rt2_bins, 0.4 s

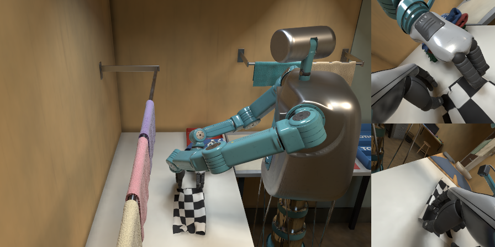R 415 -51 38, 0 0 -100, -18 98 0, 29, tips 15 25 125, 21 69 125, 4 69 125. L 508 -33 40, 0 0 -100, -25 97 0, 27, tips 15 -26 124, 21 -68 125, 4 -68 125. Base. Camera 220 1208 986, 18 -88 -45, -98 -21 0

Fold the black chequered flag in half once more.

0 128 128 121 128 128 128 178 128 128 128 128 128 128 128 128 128 128 128 121 128 126 128 183 128 128 128 128 128 128 128 128 128 128 128 128
